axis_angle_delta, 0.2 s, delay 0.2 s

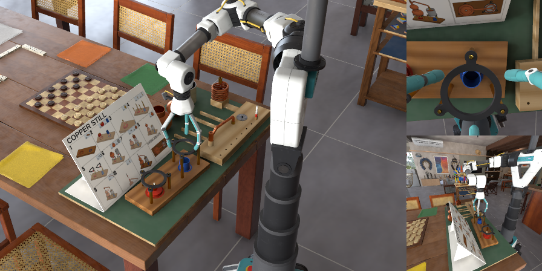R 399 -152 158, -2 0 -100, -79 -61 2, 96, tips 0 -53 200, 46 27 199, -48 28 200. Base. Camera -121 1396 1496, 22 -75 -63, -96 -28 0

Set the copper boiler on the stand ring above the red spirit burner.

position: 2.3 -8.3 4.8; rotation: 0.02 -0.01 -1.00 5.8; gripper: 7.3; thumb: 0.0 1.2 0.0; index: -1.0 -0.6 0.0; middle: 1.0 -0.6 0.0
base: 0.0 0.0 0.0
